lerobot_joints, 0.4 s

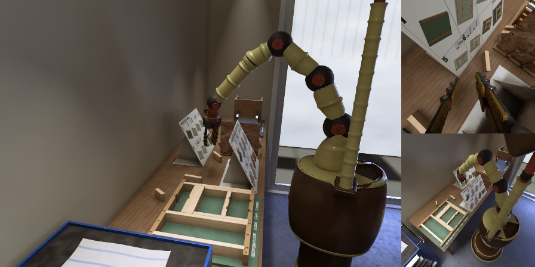R joints -2 28 14 97 -38 33 -112, 687 -74 970, 23 -32 -92, -60 -79 13, 38. Torso joints 245. Base. Camera 20 1337 1506, 44 -85 -30, -89 -46 2
{"j1.pos": -1.6, "j2.pos": 27.7, "j3.pos": 14.2, "j4.pos": 97.2, "j5.pos": -37.6, "j6.pos": 32.8, "j7.pos": -111.8, "grip.pos": 29, "t1.pos": 245.3, "forward.pos": 0.0, "left.pos": 0.0, "turn_left.pos": 0.0}

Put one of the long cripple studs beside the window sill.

{"j1.pos": -1.6, "j2.pos": 27.7, "j3.pos": 14.2, "j4.pos": 97.2, "j5.pos": -37.6, "j6.pos": 32.8, "j7.pos": -111.7, "grip.pos": 29, "t1.pos": 245.3, "forward.pos": 16.0, "left.pos": -85.2, "turn_left.pos": 0.0}
